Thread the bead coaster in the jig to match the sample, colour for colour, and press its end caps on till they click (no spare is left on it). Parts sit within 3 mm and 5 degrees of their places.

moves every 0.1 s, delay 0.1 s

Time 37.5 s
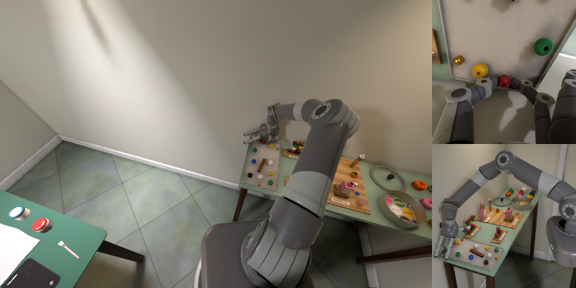C551 R576716431502599514401500512022t500475676i530619662m500522678r470622659e584587343

R504475492500509500500t500510497i500494505m500486495r500492506
R509468484500517500500i500495503r500492506
R515467475500522500500i500495503r500492505
R519471469499524500500r500492505
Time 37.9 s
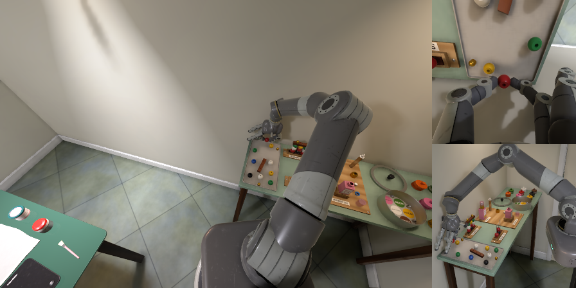C551 R579704426504599514404500530021t500476675i530609670m500521678r470613666e583578339

R522476464499524500500r500492505e502467475
R523479462499524500500i500504497r500492505
R524481460499524501500i500505497r500492505
R524483460500524501500r500492504
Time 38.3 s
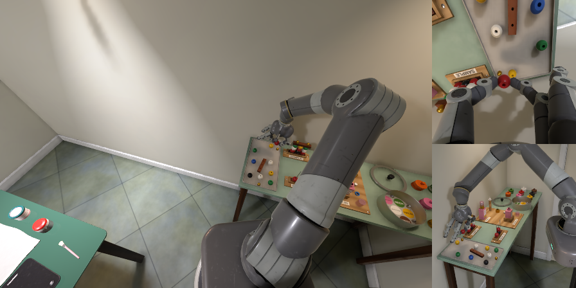C551 R589694411509599511422500562021t500476676i530603674m500521678r470603672e583563329

R524486459499524500500
R524487459499524500500
R525488459499524500500r500497501
R525489459499524500500
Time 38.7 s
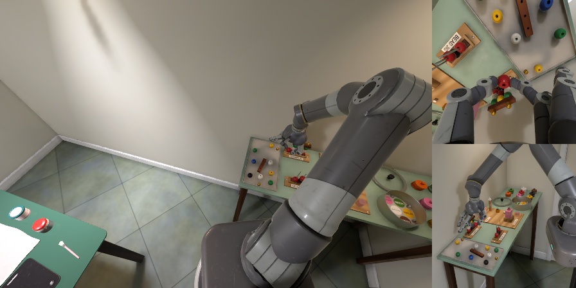C551 R600687392512599508450499586021t500476676i530608670m500521678r470597675e582552318

R526491459499524500500
R525493459499524500500e500488480
R525495459499525500500
R525497460499526500500
